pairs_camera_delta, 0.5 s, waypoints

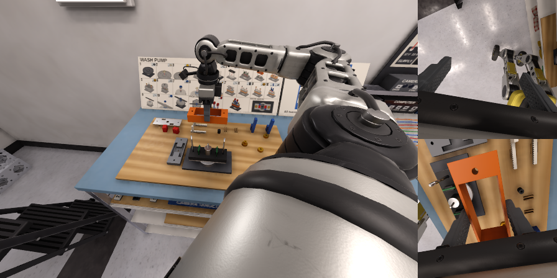R -3 -99 530, 0 71 71, 11 -70 70, 55. L -423 225 -68, 0 71 70, 63 -55 55, 110. Base. Head -51 45. Camera 500, 0 -71 -70

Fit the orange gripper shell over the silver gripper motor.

R: position x=-1 y=+65 z=-59 rotation rx=+0.0 ry=+0.1 rz=-0.1 grip=-10 | L: position x=+0 y=+0 z=+0 | base forward=+0 left=+0 turn_left=+0.0
